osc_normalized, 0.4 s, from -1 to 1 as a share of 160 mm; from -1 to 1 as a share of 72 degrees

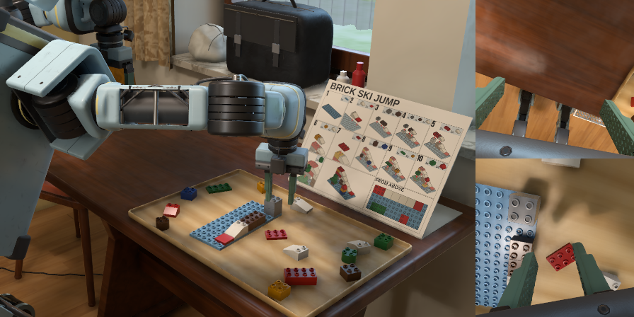R 460 -485 85, 0 0 -100, 35 -94 0, 42. L 431 31 245, 0 0 -100, 0 -100 0, 110. Base. Camera -590 -1145 711, 74 55 -39, 60 -80 2

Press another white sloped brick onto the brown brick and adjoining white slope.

[-0.319, -0.398, -0.150, 0.006, -0.003, 0.522, 0.24, 0.000, 0.000, 0.000, 0.000, 0.000, 0.000, -1.00, 0.000, 0.000, 0.000]
